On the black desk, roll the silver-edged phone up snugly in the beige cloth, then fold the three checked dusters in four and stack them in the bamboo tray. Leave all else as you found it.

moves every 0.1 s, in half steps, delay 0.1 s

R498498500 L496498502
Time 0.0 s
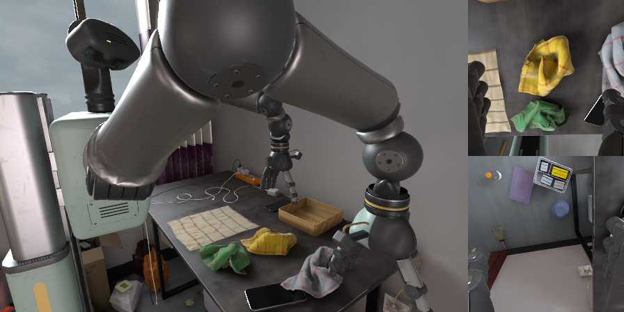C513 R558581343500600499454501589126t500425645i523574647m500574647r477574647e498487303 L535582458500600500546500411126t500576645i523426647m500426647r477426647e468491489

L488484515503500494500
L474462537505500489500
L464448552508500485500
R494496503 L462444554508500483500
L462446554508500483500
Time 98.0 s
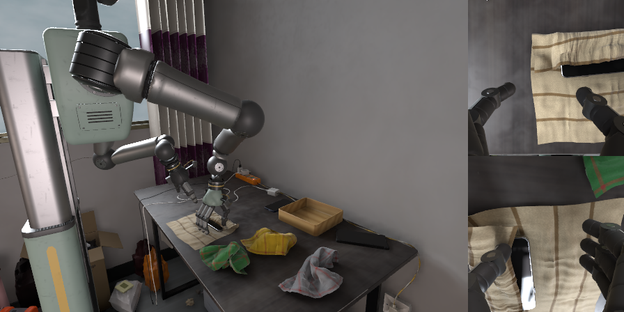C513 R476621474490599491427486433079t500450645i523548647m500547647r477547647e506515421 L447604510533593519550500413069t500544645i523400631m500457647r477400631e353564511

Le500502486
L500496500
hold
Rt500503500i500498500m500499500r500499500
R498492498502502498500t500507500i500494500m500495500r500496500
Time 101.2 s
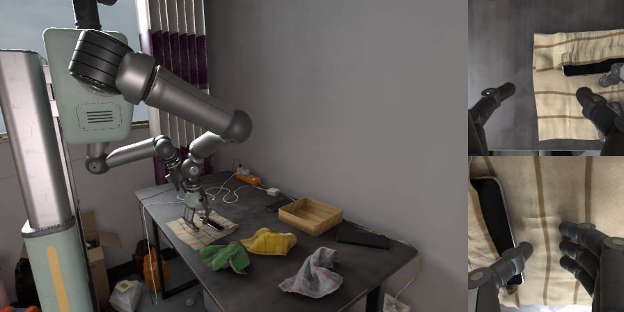C513 R460624484505600504422506437029t500476645i523523646m500523647r477523647e499521431 L447603511532593520550501414069t500544645i523400631m500457647r477400631e353564510

R498502500
R498502500
R500502500
R500504498
R498504498
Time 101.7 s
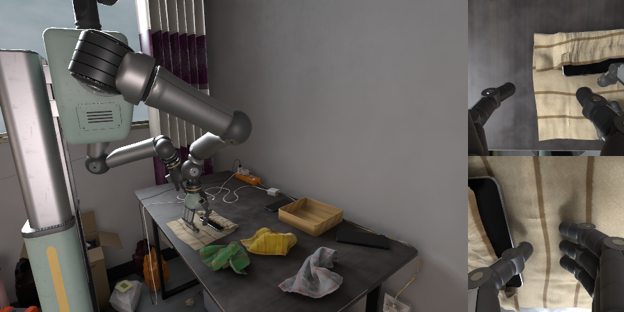C513 R460625484505600504423506437029t500476645i523523646m500523647r477523647e498522431 L447603511532593520550501414069t500544645i523400631m500457647r477400631e353564510

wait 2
R500502498
hold
Rm500501500
R500504498
Rt500498500i500502500m500503500r500502500
R498502498r500503500
R496504496i500502501m500504500
Rt500497500i500504501m500506500r500505500
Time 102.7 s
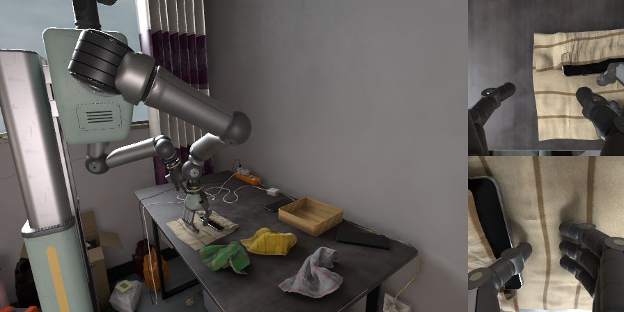C513 R460626484505600504422506437031t500474645i523523646m500523646r477523646e498522430 L447603511532593520550501414069t500544645i523400631m500457647r477400631e353564510

R495504493t500498500
Rt500496500i500508501m500508501r500508501
R495504493t500498500m500506501r500506501
R493504493t500495500i500512501m500509501r500509501
R493504493t500498499i500509501m500507501r500507501
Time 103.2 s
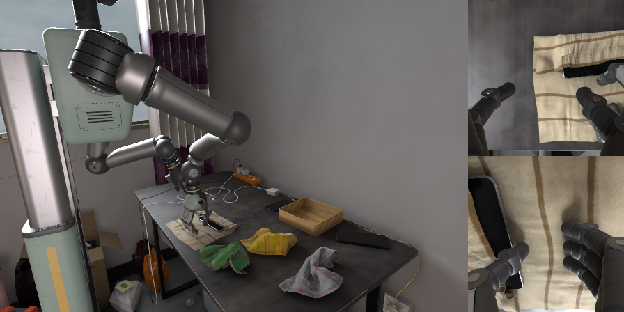C513 R459626484505600504422506437040t500471645i523527646m500528646r477528646e498522430 L447603511532593520550501414069t500544645i523400631m500457647r477400631e353564510

R493504493t500496500i500511501m500510501r500510501
R493504493t500496500i500510501m500509501r500509501
Rt500495500i500509501
Rm500506501r500507501
Rt500496500i500506501r500505501
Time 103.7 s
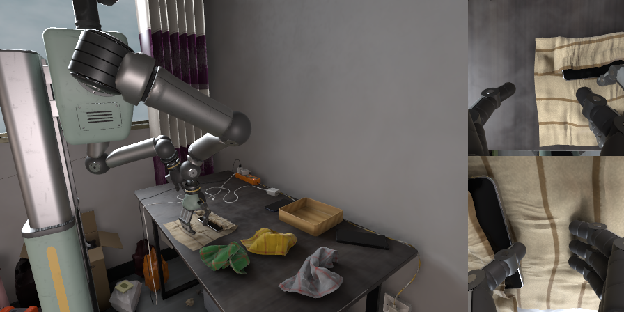C513 R459626483505600504422506437050t500467645i523534646m500535646r477534646e498523430 L447603511532593520550501414069t500544645i523400631m500457647r477400631e353564510

Rm500504501
R498506496502500498500i500504501m500503501r500503501
Rm500502501
Ri500503501r500502501
R496506496i500502501m500501501
R495506493m500501501r500501501
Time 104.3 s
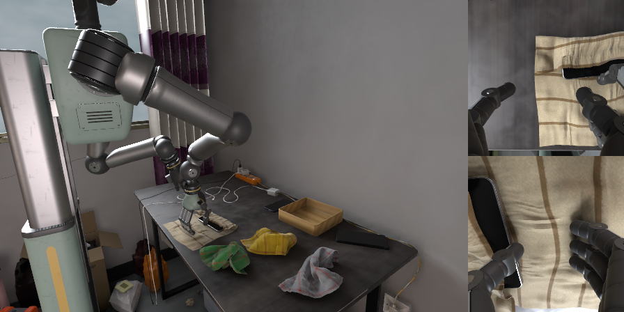C513 R459626483505600504422506437052t500465645i523534647m500535647r477534647e498522430 L447603511532593520550501414069t500544645i523400631m500457647r477400631e353564510

R491506491500502498500t500500501m500500501
R489506489i500502502r500501501
R485506486500504500500t500502500i500502501
R485506486
R483506486502504498500r500503500
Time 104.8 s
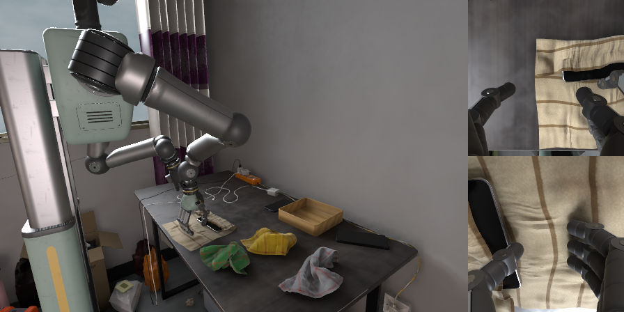C513 R456626482505600504421506439049t500465645i523531647m500532647r477532647e498523430 L447603511532593520550501414069t500544645i523400631m500457647r477400631e353564510

R483506486502504498500
R484506484500504498500
R484506484500504500500m500503500
R483506486500504500500r500502500
R485506486500504498500i500505501
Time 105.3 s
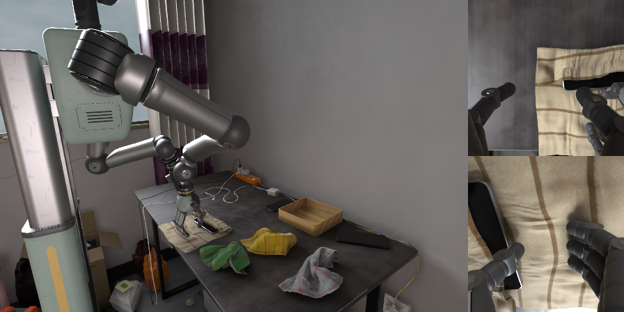C513 R453626479505600504419506442048t500466645i523531647m500532647r477533647e497525429 L447603511532593520550501414069t500544645i523400631m500457647r477400631e353564510

R483506486500504498500
R483506486500504500500
R485506486500504500500i500506501
R489504489
R491506491502502498500
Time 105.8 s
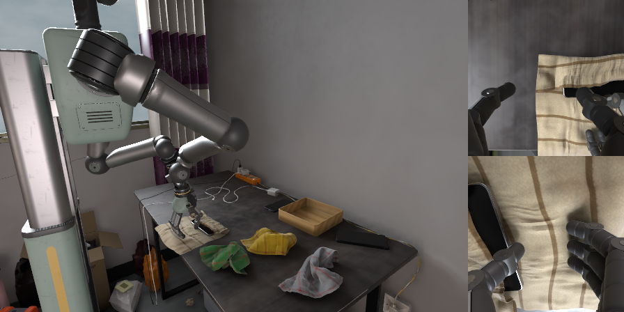C513 R450626477505600503417506445048t500466645i523531647m500532646r477533646e496527429 L447603511532593520550501414069t500544645i523400631m500457647r477400631e353564510

R493506493i500506501
Rm500503501r500501501
Ri500507501
hold
hold
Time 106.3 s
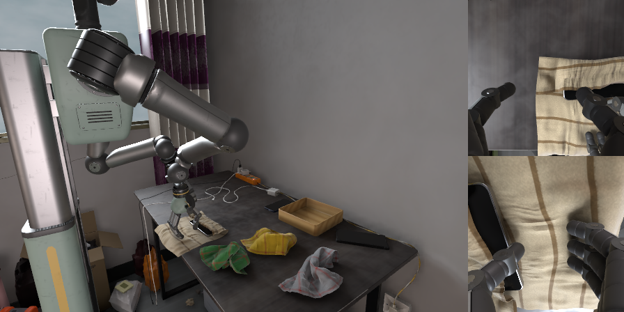C513 R449626476506600504417507445048t500466645i523532646m500532647r477532647e496527429 L447603511532593520550501414069t500544645i523400631m500457647r477400631e353564510

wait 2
Ri500506501 Lt500503500i500498498m500498500r500498498
Lt500511502i500506504m500489501r500506504
Lt500521502i500514510m500481502r500514510
Lt500524501i500521513m500478501r500521513
Lt500521499i500515508m500479499r500515508
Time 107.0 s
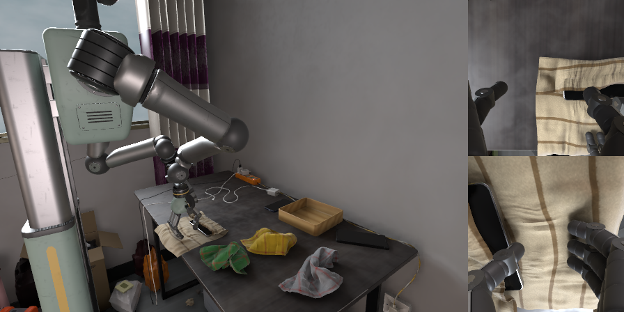C513 R449626476505600504417507445048t500466645i523532646m500532647r477532647e496527429 L447603511532593520550501414103t500561647i523415643m500440649r477415643e353564510

Lt500514498i500507503m500486498r500507503
Lt500509498i500500499r500500499
Lt500504498i500496497r500496497
Rr500503500 Lt500502499i500499498r500499498
R498502496t500496500i500510501m500507501r500507500 L498500498500498500500t500497500i500502498m500503500r500502498
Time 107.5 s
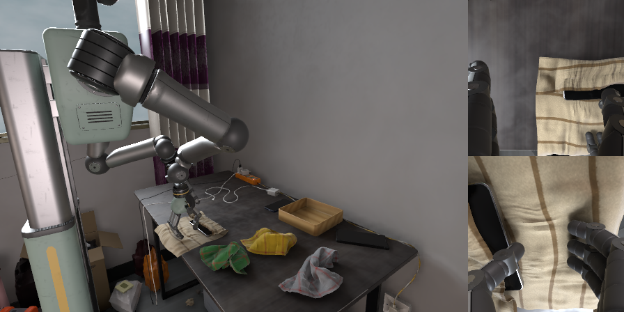C513 R449626476505600504417507445048t500466645i523532646m500532647r477532647e496527429 L447603511532593520550501414126t500575645i523428649m500427647r477428649e353564510

R498498496t500493500i500515501m500512500r500511500 L498500498498494500500t500493500i500506498m500507500r500506498e496500496
R498492496t500490500i500519500m500517500r500512500 L498500496496488500500t500490500i500508497m500510500r500508497e495500491
R498484496t500490500i500517499m500515499r500507500 L496500496494484499500t500490499i500506497m500510499r500506497
R500478498t500491500i500506499m500503500r500502500 L495500493492480499500t500491499i500506498m500510499r500506498
R502474496t500496500i500496500m500497500e509476509 L493500493492476499500t500492499i500507499m500510499r500507499
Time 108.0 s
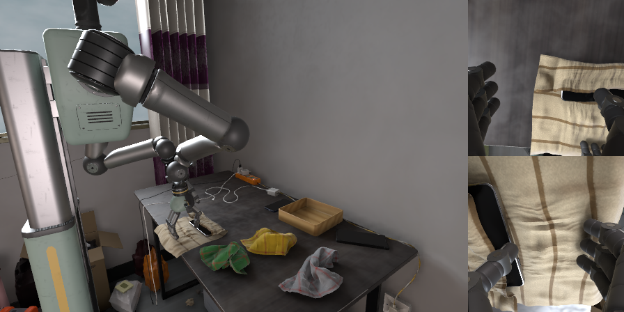C513 R449623476506600504417507445075t500456645i523551647m500549647r477544647e497526429 L446604510530593519560497420105t500563645i523439647m500440647r477439647e351564507

R500476496i500492500m500495500e511470513 L493502493492472497500t500493500i500509500m500511500r500509500
R500482496500500498500m500496500e509474513 L493504493491470495500t500493500i500510500m500511500r500510500
R499486494502500496500i500496500e507480513 L493504493491472495500t500493500i500511500m500506500r500511500
R501488494505500493500m500499500e507480513 L491502491491472493500t500492500i500510500m500505500r500510500
R501490490505500493500e502482514 L491502489491472491500t500492500i500505500m500505500r500505500
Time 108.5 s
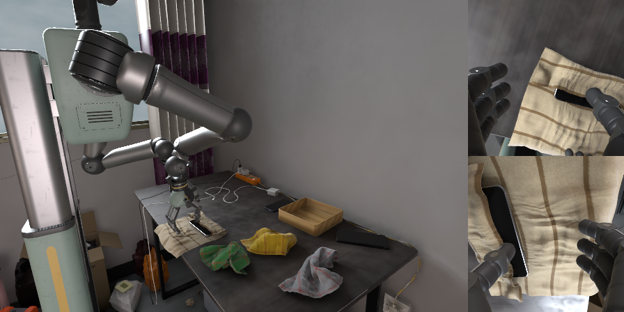C513 R450618475509599506417511446071t500455645i523544647m500543647r477543647e499519433 L445605508529594519579487440083t500554645i523453646m500452646r477453646e349563511

R503490490505500493500e502480514 L493504491491472491500t500492500i500504500r500504500e501482581
R503492488505500491500t500501500e501486510 L493506491491472491500t500502500i500502500m500502500r500502500e506478587
R505492489505500491500e499494506 L491504489491472491500t500497500i500505500m500504500r500505500e513476584
R504494486505500493500e500498502 L491504487491472491500t500500499i500501500m500501500r500501500e518478574
R506494485505500493500 L491506487491472491500t500495500e526476571
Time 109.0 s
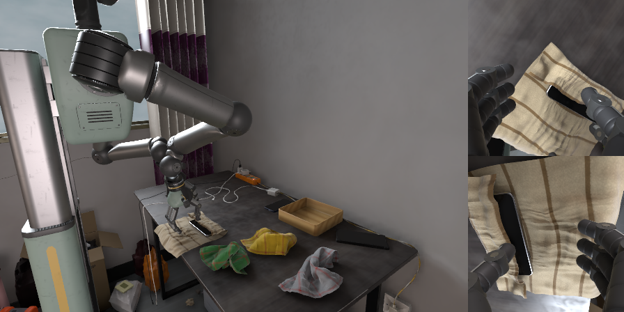C513 R451616472517598511418520446070t500455645i523543647m500543647r477543647e499516435 L443606506532592520590476465073t500549645i523458647m500458646r477458647e351557533

R506494483505500491500 L491506487491472491500i500501500m500501500r500501500e531476566
R508494481505500491500e499490510 L491506487489472491500t500492500i500504500m500504500r500504500e537474563
R508494481505500493500e500482514 L491506487489472491500t500498500i500499500m500499500r500499500e540474557
R508494481505500493500e498482514 L491506487491472491500e541476547
R508494479507500491500e497490512 L490506485491472491500e544480539
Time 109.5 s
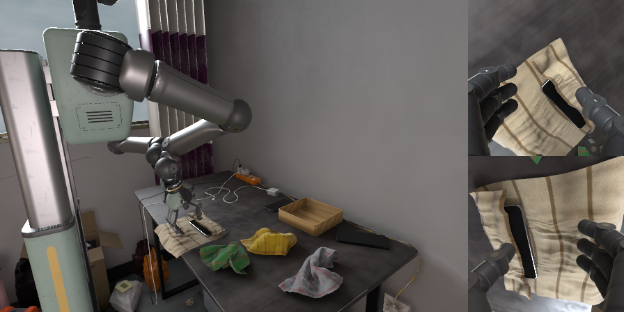C513 R453614468524596515420529447070t500455645i523543647m500543647r477543647e499513437 L441608503535591521594466492068t500544645i523458647m500458646r477458647e362550550

R510496479507500491500 L490506485491472491500i500499500m500499500r500499500
R511496477505500493500 L492508485491472491500
R511496475505500493500e497492510 L492508485491472493500
R511498475505500491500e492488521 L490508485491472493500
R511498475505500491500e490492521 L488508485491472491500
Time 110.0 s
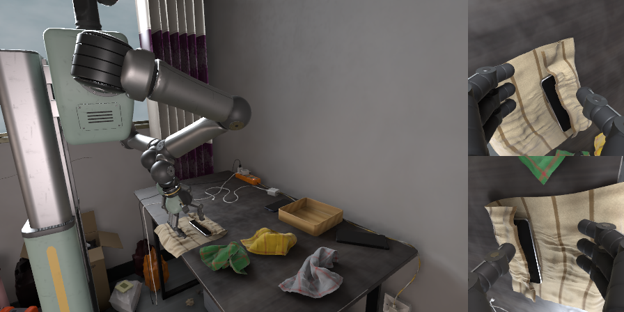C513 R457613462532593521423538449070t500455645i523543647m500543647r477543647e498512440 L438610499537590523589458520069t500544645i523457647m500457646r477457647e372546556

R513498473505500493500e493494511 L492506485491472491500
R513498473505500493500e492494515 L490508483491474491500
R513498475505500493500e486494521 L490508483493476491500
R511498477503500492500e485496522 L493506487493478493500
R508498481503500494500e488500515 L493506489494484495500
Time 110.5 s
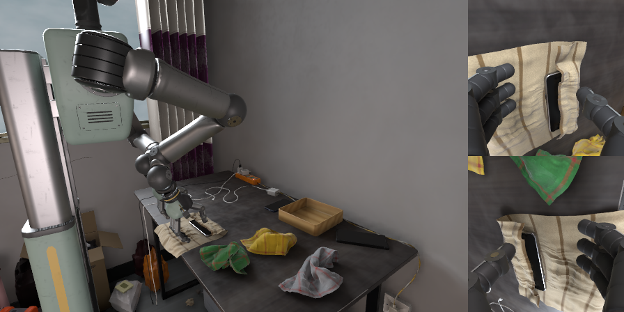C513 R461613456538589525426545451070t500455645i523543647m500543647r477543647e495510445 L436612496539589525577454543069t500544645i523457647m500457646r477457647e380546556

R504498486 L495504491496488498500
R501500490 L497502494
R500500496500502498500 L498498496498498500500
hold
hold
